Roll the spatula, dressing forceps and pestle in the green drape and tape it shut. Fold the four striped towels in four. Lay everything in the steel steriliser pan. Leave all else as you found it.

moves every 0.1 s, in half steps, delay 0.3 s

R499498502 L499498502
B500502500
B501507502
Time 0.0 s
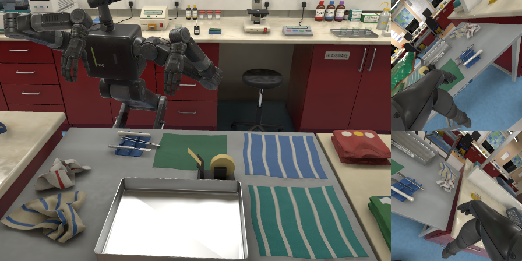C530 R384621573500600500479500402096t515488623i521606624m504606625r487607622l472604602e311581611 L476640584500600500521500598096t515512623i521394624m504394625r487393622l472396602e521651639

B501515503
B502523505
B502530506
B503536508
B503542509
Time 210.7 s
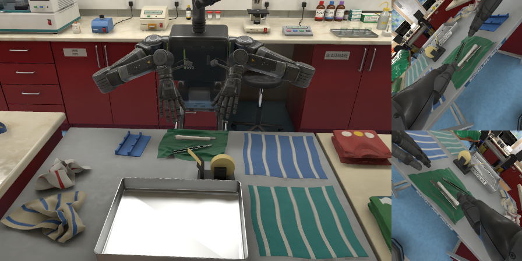C530 R479659562499599512521512403030t556604574i527644597m504653602r482645597l460623585e402638599 L535660568500600502533498594030t556396574i527356597m504347602r482355598l460377585e619632600

hold
R499498502500500500500
hold
hold
hold
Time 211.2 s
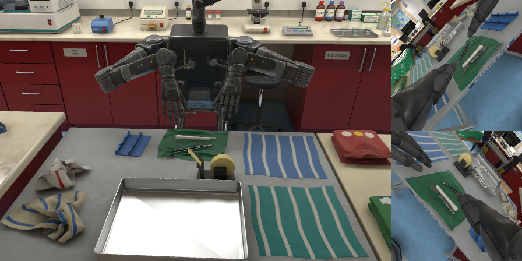C530 R481657558497599513523514404030t556604574i527643597m504653602r482645597l460623585e406635596 L535658566501600500530500596030t556396574i527356597m504347602r482355598l460377585e618631599

hold
Rt510492504i499495505m500498502r500500501
Rt522467521i497486514m500487511r501495506l501499502
Rt514438538i495472523m500471519r503487512l503494507
Rt479416544i496471520m499467518r504473519l507488513
Rt441416529i498481511m499472511r504471517l509487512
Rt450445511i499488505m500483504r502479510
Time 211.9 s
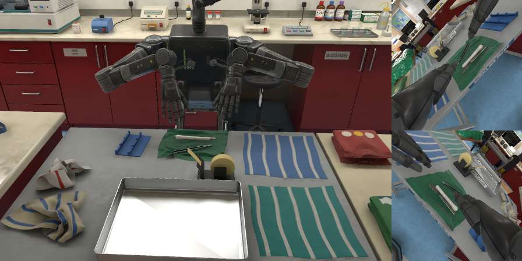C530 R481657558497599514523514404035t567594581i526638603m504649606r482644599l461623585e406635596 L535658566501600500530500595030t556396574i527356597m504347602r482355598l460377585e618631599

Rt468472498m500490501r501488504
Rt488490497l502495503
hold
Rl502497502
Rt499500500l501498502 Lt511508504i499505505m500502502
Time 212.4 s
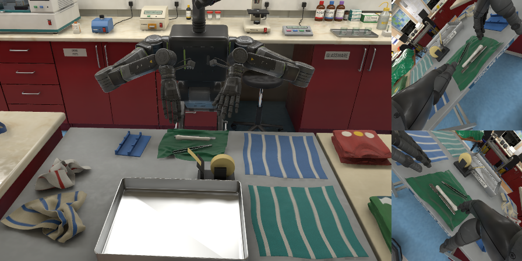C530 R481657558497599514523514404096t521491624i521606624m504609625r487609621l470608600e406635596 L535658566501600500530500595030t556396574i527356597m504347602r482355598l460377585e618631599

Lt523533520i498511512m500511510r501505506l501501501
Rl500501500 Lt514562538i496526521m500525518r502513512l503503504
Lt479584545i496527520m500537519r504530520l507509510
Lt441584529i497519512m500533512r504525515l510517515
Lt450555512i498514507m500521505r502516508l508513511
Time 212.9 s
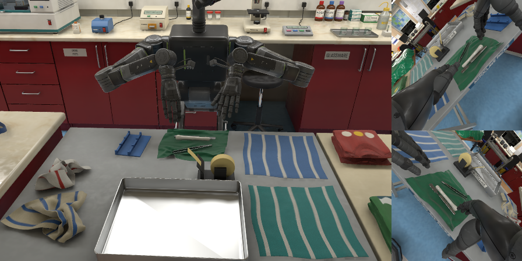C530 R481657558497599514523514404096t515487623i521606624m504607625r487607621l472603603e406635596 L535658566501600500530500595036t568406581i526361602m504350606r483357599l460378586e618631599

Lt468528498r501511504l504506505
Ll502503502
Lt494504499
R500498500
R506498490
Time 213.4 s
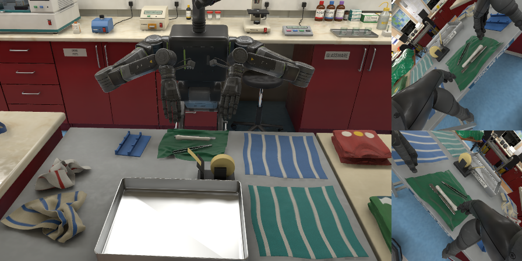C530 R481657558497599514523514404096t515488623i521606624m504607625r487607621l472605602e406635596 L535658566501600500530500595096t519510624i521394624m504393625r487390621l471393601e618631599

R510498478502498501500 Ll500501501
R516498463503498502500
R521498452503498502500 Ll499500500
R527500442504496500500
R527500437506496501500 Ll500499499
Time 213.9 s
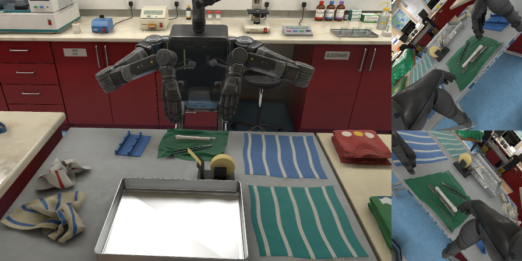C530 R482657556497599514523514404096t515488623i521606624m504607625r487607621l472605602e407635595 L535658566501600500530500595096t515512623i521394624m504394625r487393621l472395602e618631599

R525500436506496501500 Ll500498499
R524500438505496503500
R521502443505496503500
R517502447503496502500
R512502451504496500500
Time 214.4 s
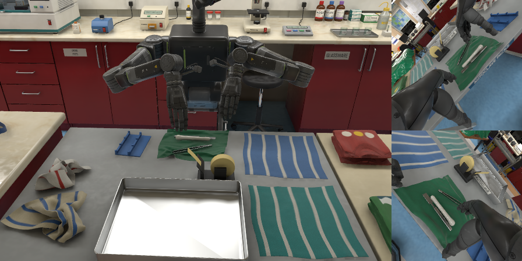C530 R488657542495598519526520405096t515488623i521606624m504607625r487607621l472605602e418633589 L535658566501600500530500595096t515512623i521394624m504394625r487393621l472398603e618631599

R509508457504496500500
R507524460
R503540467
R501548478
R501544491
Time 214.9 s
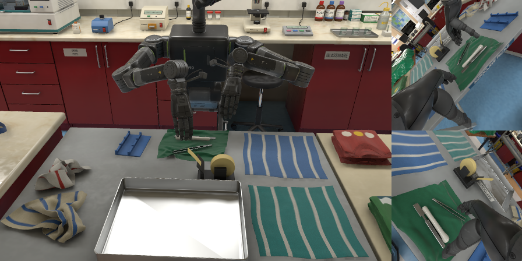C530 R492659528492597525529526408096t515488623i521606624m504607625r487607621l472605602e430630584 L535658566501600500530500595096t515512623i521394624m504394625r487393621l472396602e618631599

R500534500e499512502
R501522503
R498510503
R499504502500500500500
hold
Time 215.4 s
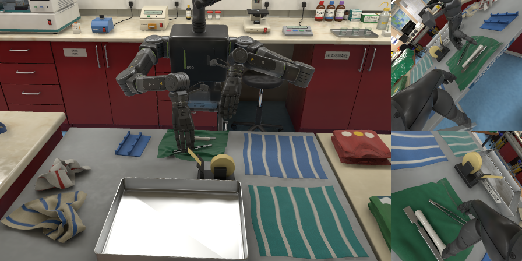C530 R493669523492597525529526408096t515488623i521606624m504607625r487607621l472605602e432634584 L535658566501600500530500595096t515512623i521394624m504394625r487393621l472396602e618631599

R499498502
hold
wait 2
R496496502
hold
hold
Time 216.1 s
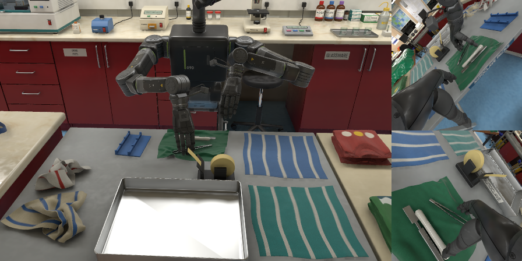C530 R493670523492597525529526408096t515488623i521606624m504607625r487607621l472605602e431634585 L535658566501600500530500595096t515512623i521394624m504394625r487393621l472396602e618631599

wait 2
R500498504500502500500
R500498507
R502498513500504500500
R504498516500506500500
R508498518500508500500
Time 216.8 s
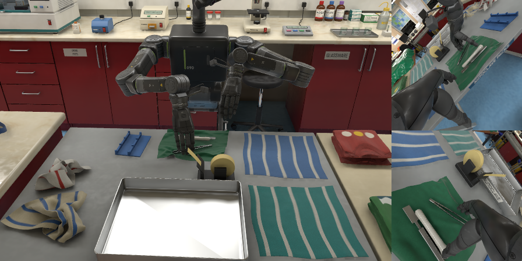C530 R493670524492597525528526408096t515488623i521606624m504607625r487607621l472605602e431634585 L535658566501600500530500595096t515512623i521394624m504394625r487393621l472396602e618631599

R507500520500510500500
R509500521500510500500
R508498523500510500500
R508496523500510500500
R509498521500510500500
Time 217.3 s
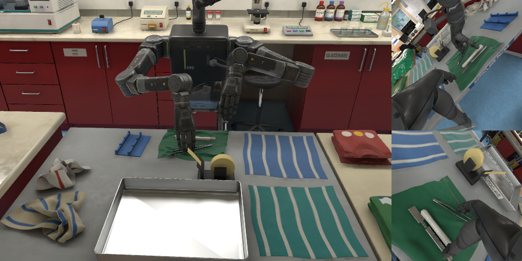C530 R495671527494597525522526406096t515488623i521606624m504607625r487607621l472605602e431635585 L535658566501600500530500595096t515512623i521394624m504394625r487393621l472396602e618631599

R509498521500510500500
R509498521500510500500
R507498520500510500500
R506498522500510500500
R506498522501510498500
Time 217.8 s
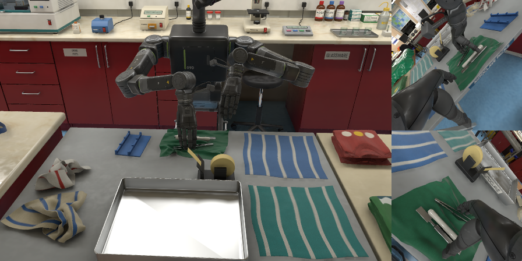C530 R497670532496597525514526404096t515488623i521606624m504607625r487607621l472605602e431636585 L535658566501600500530500595096t515512623i521394624m504394625r487393621l472396602e618631599

R507498520501510498500
R507498520500512500500
R507498520500510500500
R507498520500510500500
R507498520500510500500
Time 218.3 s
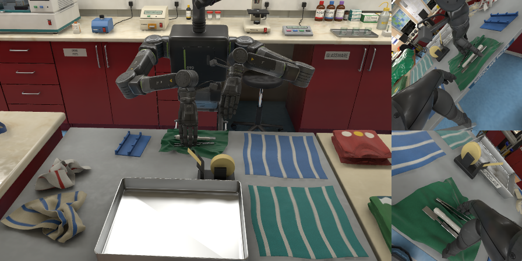C530 R499671537499597526506526404096t515488623i521606624m504607625r487607621l472605602e431638585 L535658566501600500530500595096t515512623i521394624m504394625r487393621l472396602e618631599

R506498517500508500500
R503498515500506500500
R502498513500506500500
R501498510m501499501
R501498505
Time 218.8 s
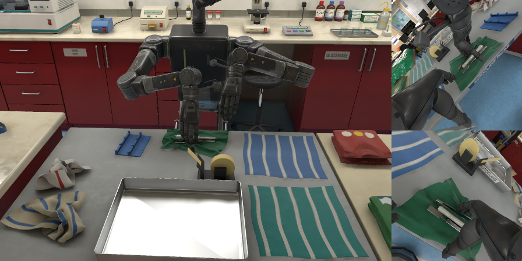C530 R501671541501597526498526403096t515488623i521606624m504607625r487607621l472605602e432639585 L535658566501600500530500595096t515512623i521394624m504394625r487393621l472396602e618631599

Rm500498501
Rm500498500
hold
hold
hold
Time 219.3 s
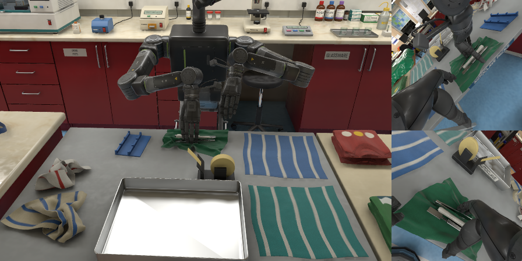C530 R502671542501597526496526403096t515488623i521606624m504607626r487607621l472605602e432639585 L535658566501600500530500595096t515512623i521394624m504394625r487393621l472396602e618631599

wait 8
Rm499500500
hold
hold
hold
hold
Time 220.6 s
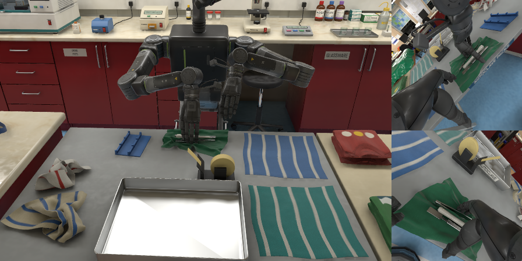C530 R502671542501597526496526403096t515488623i521606624m504606625r487607621l472605602e432639585 L535658566501600500530500595096t515512623i521394624m504394625r487393621l472396602e618631599

Rm500499500
hold
Rm501499500
hold
hold
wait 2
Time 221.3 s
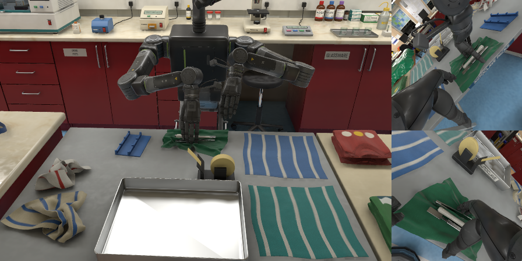C530 R502671542501597526496526403096t515488623i521606624m504606625r487607621l472605602e432639585 L535658566501600500530500595096t515512623i521394624m504394625r487393621l472396602e618631599

hold
Rm499500500
hold
hold
hold
Rm501500500
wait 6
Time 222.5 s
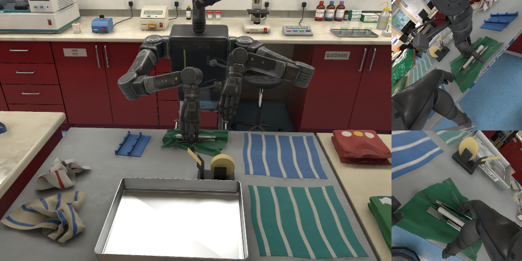C530 R502671542501597526496526403096t515488623i521606624m504607625r487607621l472605602e432639585 L535658566501600500530500595096t515512623i521394624m504394625r487393621l472396602e618631599

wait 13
R497482498t500501500i500495501r500496501l500497502
R494470494t500507502i500491502m500498500r500491501l500493504
R494470490t500519504i500485503m500492501r500490500l501492504
R494482490t500522504i500486502m500491501r500492500l501494503
R494490490498502499500t500499499i500502499m500499500r500500499l501500500
R493494489t500494498i500505499m499497500r501500500l500499500e497490498
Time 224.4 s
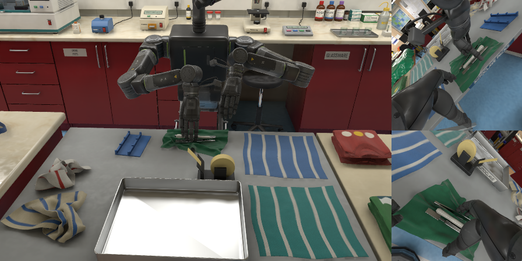C530 R501667541501597526496526403095t515492624i521598625m504605625r487600622l472600605e433638585 L535658566501600500530500595096t515512623i521394624m504394625r487393621l472396602e618631599

R493496489497500501500i500505499m499496500r501500500l500499500
R493496489497500501500t500502500i500497500m500498500r500496500l500497501
R494496490496500500500t500500499i500499500m500500499r499497500
R493496489496500500500t500502500i500496500m500496500r499495500l500497502
R494498487t500502500
